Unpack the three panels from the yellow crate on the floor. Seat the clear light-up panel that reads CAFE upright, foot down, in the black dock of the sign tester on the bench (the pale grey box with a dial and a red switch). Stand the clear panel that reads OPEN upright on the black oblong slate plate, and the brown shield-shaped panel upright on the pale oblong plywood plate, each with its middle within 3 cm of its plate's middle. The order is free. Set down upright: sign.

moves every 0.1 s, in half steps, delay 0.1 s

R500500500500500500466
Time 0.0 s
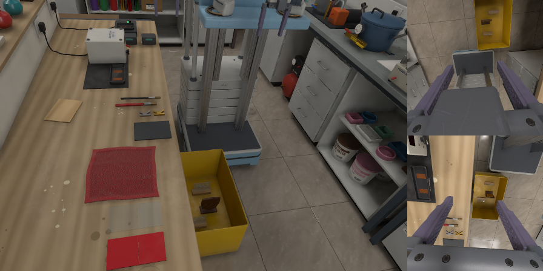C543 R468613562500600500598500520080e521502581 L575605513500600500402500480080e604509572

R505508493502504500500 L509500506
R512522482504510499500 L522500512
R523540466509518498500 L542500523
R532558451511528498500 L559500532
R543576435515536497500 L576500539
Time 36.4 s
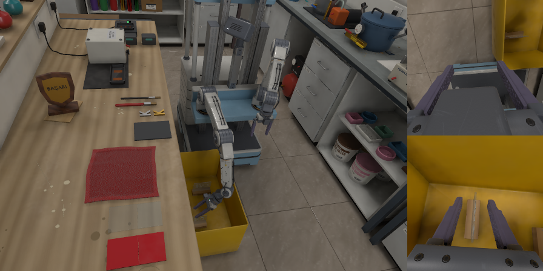C543 R520852456437577488480499598046e549743504 L602754527500600500402500480080e615652588

hold
hold
hold
R500520500
R500540500498498500500
R500564502
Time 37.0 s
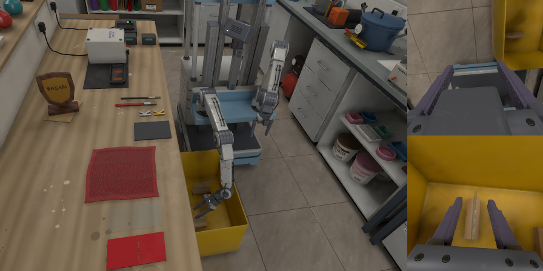C543 R520854456437577488480499598046e549745504 L602754527500600500402500480080e616653589

R500580502
R500582500
R500578500
R500562500
R500548500
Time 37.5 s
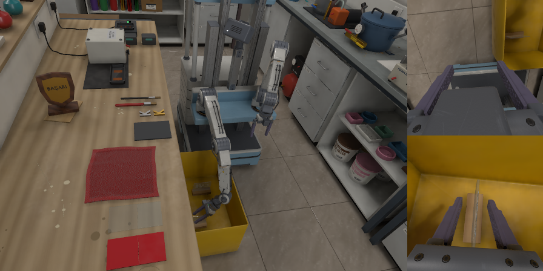C543 R520869456437577487480500598046e548763509 L602754527500600500402500480080e616653589

R500530500
hold
hold
hold
hold
R500500500500500500460
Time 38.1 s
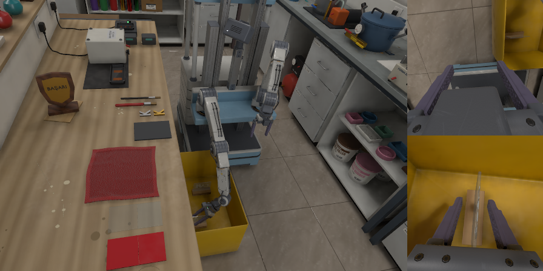C543 R520873456437577487480500598046e547768511 L602754527500600500402500480080e616653589

R500500500500500500460
R500500500500500500475
hold
R500498500
R500486500
R500472500
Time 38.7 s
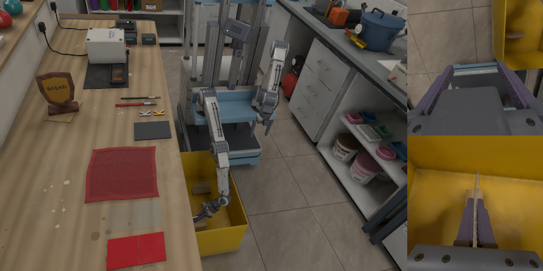C543 R520873456437577487480500598005e547768511 L602754527500600500402500480080e616653589

R500450498
R502434500
R502414500
R502400502
R500390502
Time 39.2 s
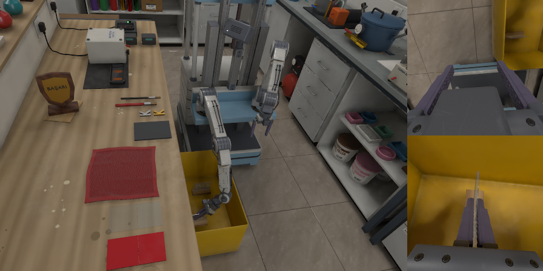C543 R520862456437577486479500598005e549751505 L602754527500600500402500480080e616653589

R500388502
R500400502
R500420500
R500448500
hold
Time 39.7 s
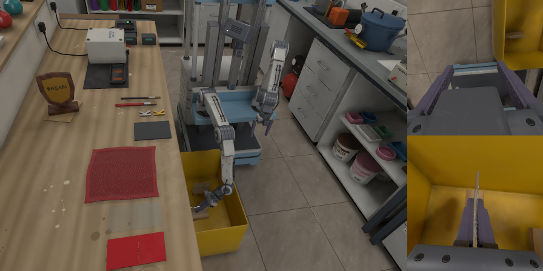C543 R520843456437577487479500598005e549731504 L602754527500600500402500480080e615653589

hold
hold
hold
R500498500
R500492500e500494500 L500494500e500494500
R500482500e500482500 L500482500e500484500
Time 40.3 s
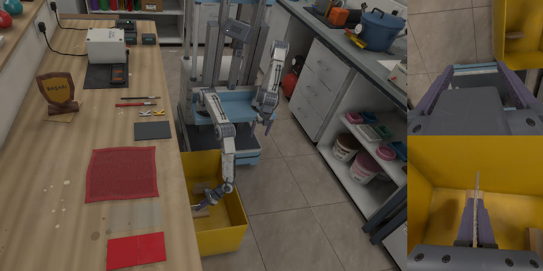C543 R520840456437577487480500598005e549730504 L602754527500600500402500480080e616653589

R500468500e500468500 L500468500e500468500
R500454500e500454500 L500454500e500454500
R500440500e500440500 L500440500e500446502
R500430500e500432500 L500432500e501442504
R500432500e500434500 L500432500e501442504
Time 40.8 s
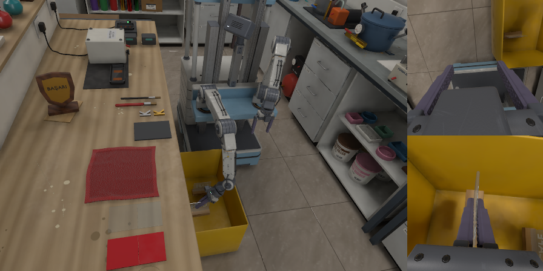C543 R520831456437577487480500598005e549721504 L602745527500600500402500480080e616644589

R500436500e500438500 L500438500e500442502
R500442500e500442500 L500442500e500442500
R500442500e500442500 L500442500e500442500
R500442500e500442500 L500442500e500442500
R500440500e500442500 L500442500e500442500
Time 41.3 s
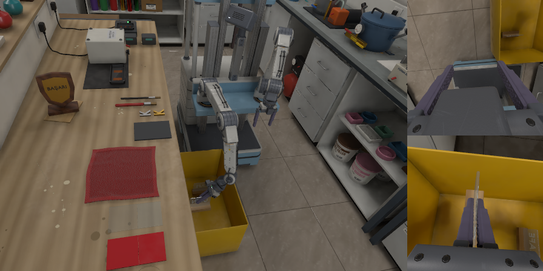C543 R520819456437577487480500598005e549709504 L602733527500600500402500480080e616633589

R500440500e500442500 L500442500e500442500
R500442500e500442500 L500442500e500442500
R500444500e500444500 L500444500e500442498
R500444500e500444500 L500444500e500442498
R500440500e500442500 L500442500e500442500
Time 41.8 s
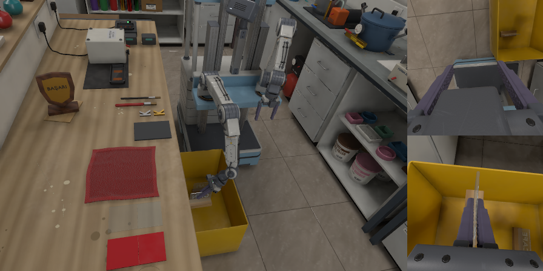C543 R520808456437577487480500598005e549698504 L602721527500600500402500480080e616621589

R502440500e500442500 L500442502e500442500
R502442500e500442500 L500442502e500442498
R502448500e500448500 L500448500e499442496
R500460500e500460500 L500460500e498448491
R500474500 L500476500
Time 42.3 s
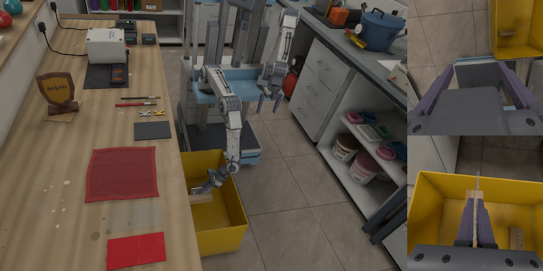C543 R520798456437577487480500598005e549689504 L602712527500600500402500480080e616612589

hold
hold
hold
R500492500
R502476500
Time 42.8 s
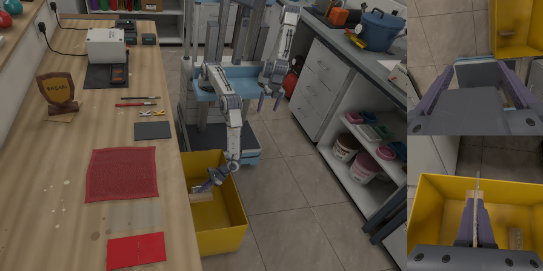C543 R520796456437577487480500598005e549686504 L602710527500600500402500480080e616608589

R502456500500498500500
R504426501
R506402501500496500500
R508374500500496500500
R510354500500494500500
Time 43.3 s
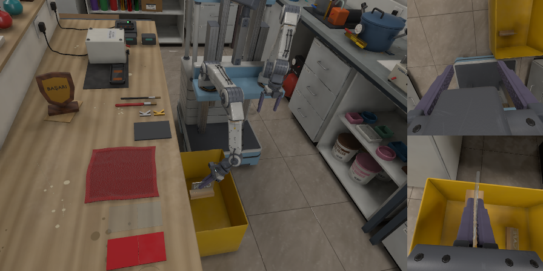C543 R521782456438577485478500597005e549672506 L602710527500600500402500480080e615608589

R510338502500494500500
R507330503502494500500
R507326503502494500500 L500498500
R507324503500494500500
R506324503500492502500
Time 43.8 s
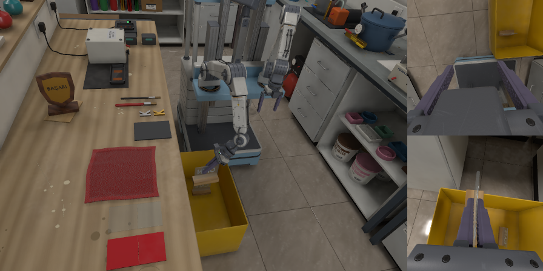C543 R523749456439577483473500596005e548646516 L602709527500600500402500480080e615608589

R505324505500492502500
R503324505500492502500
R503324505500492500500
R499324504500492500500
R497324506500490500500
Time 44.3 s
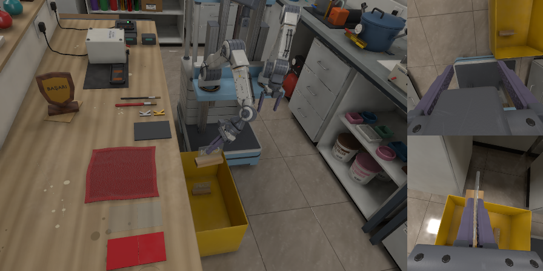C543 R523714457439577479468500595005e544628531 L602709527500600500402500480080e616608589

R493324505500490500500
R489324506500490500500
R483326505500490500500
R477326504500490500500
R467330500500490502500
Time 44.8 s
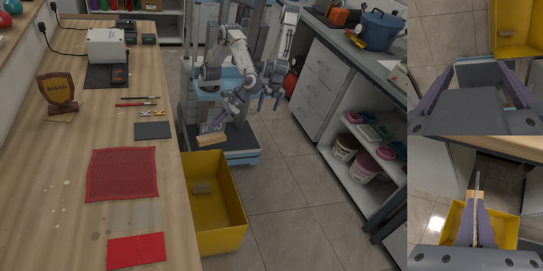C543 R521680458441577475461500592005e539618544 L602709527500600500402500480080e616608589

R454332497500490502500
R432344491500488502500
R409356486500488500500
R384384477500488500500
R364410467500488502500
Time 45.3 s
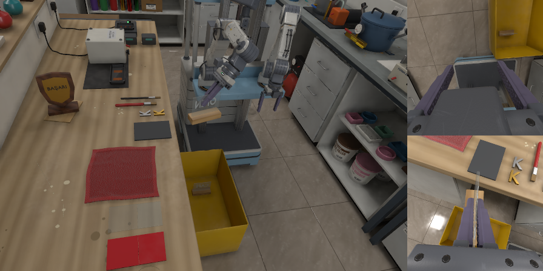C543 R507650456443577471454500589005e533616546 L602709527500600500402500480080e616608589

R349444458500490502500
R340468453500490502500
R339494448
R345512447498494502500
R366530454
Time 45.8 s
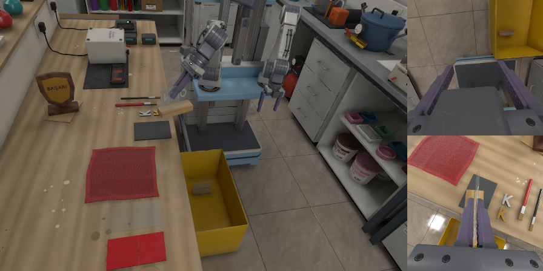C543 R477644447445577468449500586005e521623535 L602709527500600500402500480080e616608589

R392542461
R426548473
R456548483
R479534492
hold
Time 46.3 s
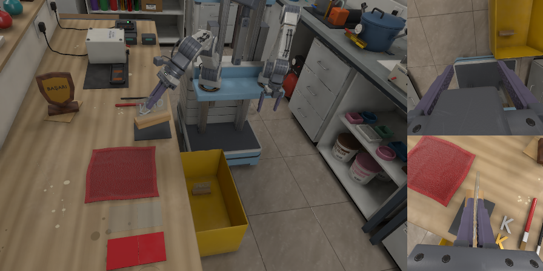C543 R462652442445577467448500586005e514628530 L602709527500600500402500480080e616608589

hold
hold
hold
R500508502500498500500
R498520500
R498530502
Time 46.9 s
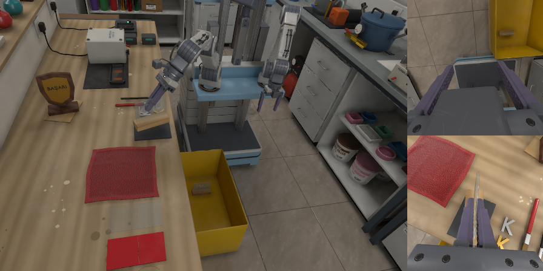C543 R461653441445576466448500585005e514627530 L602709527500600500402500480080e616608589

R498536500
R500534502
R500530500
R500524500
R500518500
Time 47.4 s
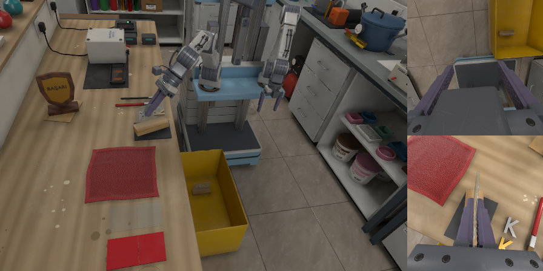C543 R461660441445576466448500585005e514625533 L602709527500600500402500480080e616608589

R500512500
hold
hold
hold
R502506500502500500540
R502506500502500500540
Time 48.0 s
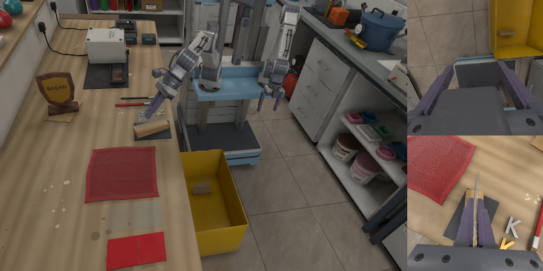C543 R461662441445577466448500585007e514625533 L602709527500600500402500480080e616608589

R500502500500498500523
hold
R500496502
R504478503500500500500
R509456506
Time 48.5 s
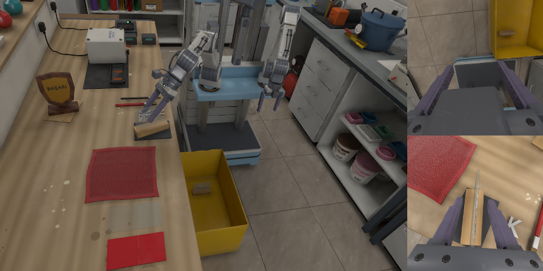C543 R461662442446577466447500585045e514625533 L602709527500600500402500480080e616608589

R518430510
R531414518
R557414533500502498500
R584426551501502496500
R609466568501504494500
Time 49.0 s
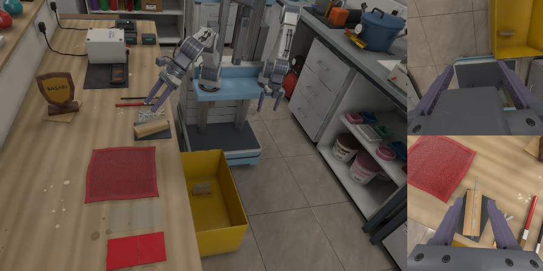C543 R467649445446577466447500585045e518623535 L602709527500600500402500480080e616608589

R621510581503504493500
R622554585504504491500
R616584586504506491500
R604606583504506491500
R594620581506508491500
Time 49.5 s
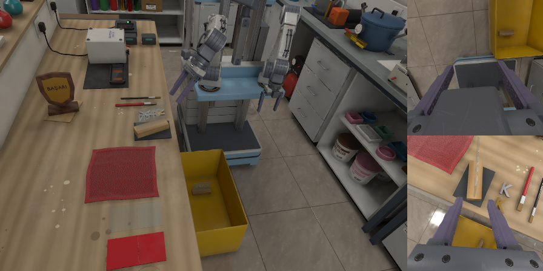C543 R490653460449580469450502587045e527612554 L602709527500600500402500480080e616608589

R580632579506508491500
R571640575506508491500
R562646571505508493500
R556650570505510493500
R548652566503510493500
